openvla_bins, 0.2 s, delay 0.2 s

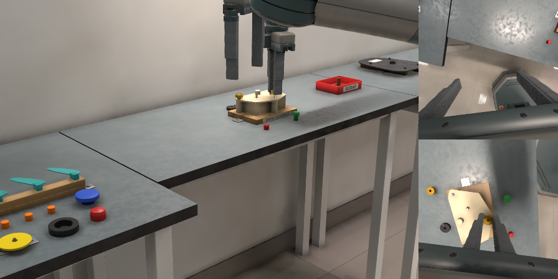R 186 -143 1629, 1 94 33, 37 30 -88, 21. L 78 -156 1234, 1 94 33, 44 -30 85, 128. Camera 491, -1 -94 -33

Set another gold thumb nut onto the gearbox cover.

128 130 129 128 128 128 0 128 128 128 128 128 128 255
